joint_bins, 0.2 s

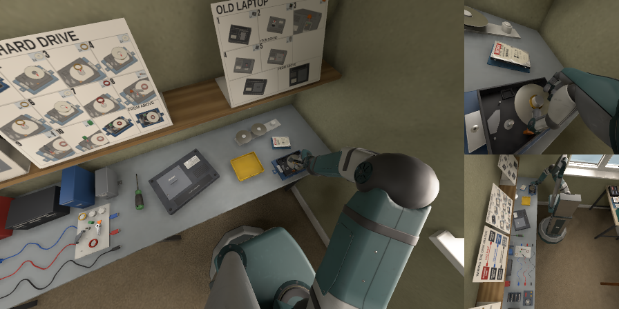R joints -47 49 108 -14 14, 432 437 28, -9 11 -99, 81 59 -1, 29, tips 16 16 107, 16 78 107, 6 44 74. Torso joints 629. Base. Head 68 62. Camera -36 233 801, 18 43 -88, 93 -38 0

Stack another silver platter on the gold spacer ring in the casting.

128 125 129 130 128 77 128 128 128 128 128 128 128 128 128 128 128 128 128 128 128
